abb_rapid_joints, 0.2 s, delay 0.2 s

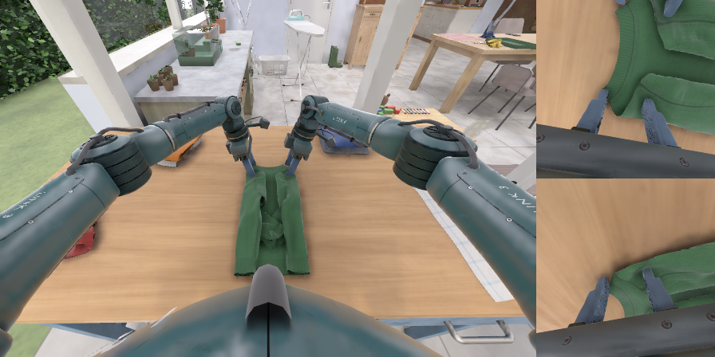R joints 82 9 -92 38 -77 78 -63, 610 -71 837, -7 26 -96, -100 -1 7, 46. L joints 79 7 -82 39 94 -81 -60, 606 55 838, -6 -27 -96, -100 0 7, 46. Torso joints 346. Base. Head 0 45. Camera 111 0 1277, 71 0 -70, 0 -100 0
T_ROB_R: MoveAbsJ [82.4,8.8,-92.1,38.5,-76.7,78.4,-63.0], vmax, fine, tool0;
T_ROB_R: g_MoveTo 46.0;
T_ROB_L: MoveAbsJ [79.1,7.5,-82.3,39.3,93.6,-80.9,-59.6], vmax, fine, tool0;
T_ROB_L: g_MoveTo 46.5;
Set_torso [345.8];
Set_base [0.0,0.0,0.0];
Set_head [0.1,44.7];

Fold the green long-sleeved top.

T_ROB_R: MoveAbsJ [82.5,10.4,-92.2,42.0,-76.9,77.9,-61.1], vmax, fine, tool0;
T_ROB_R: g_MoveTo 31.0;
T_ROB_L: MoveAbsJ [79.9,9.2,-85.1,42.8,96.0,-79.8,-57.7], vmax, fine, tool0;
T_ROB_L: g_MoveTo 36.4;
Set_torso [344.9];
